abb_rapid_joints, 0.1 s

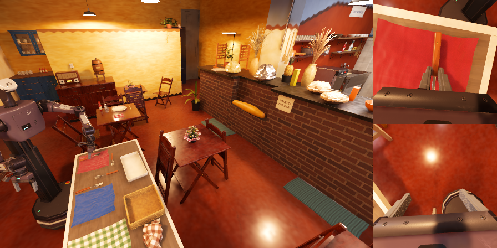R joints -8 10 16 121 0 -111 65, 390 -382 128, 4 -21 -98, -98 -18 0, 110. L joints 74 20 -99 63 -72 11 -6, 496 83 39, -23 -20 -95, -66 75 0, 15. Torso joints 790. Base. Camera 1619 -957 1065, -14 86 -49, 99 15 -1
T_ROB_R: MoveAbsJ [-7.5,9.6,15.7,120.8,0.5,-110.9,65.0], vmax, fine, tool0;
T_ROB_R: g_MoveTo 110.0;
T_ROB_L: MoveAbsJ [74.5,20.0,-99.2,63.5,-72.1,11.1,-5.5], vmax, fine, tool0;
T_ROB_L: g_MoveTo 14.9;
Set_torso [790.4];
Set_base [0.0,0.0,0.0];

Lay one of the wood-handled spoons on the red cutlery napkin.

T_ROB_L: MoveAbsJ [73.8,16.0,-101.2,57.3,-72.4,14.8,-12.0], vmax, fine, tool0;
T_ROB_L: g_MoveTo 9.5;
Set_base [0.0,-0.1,0.0];
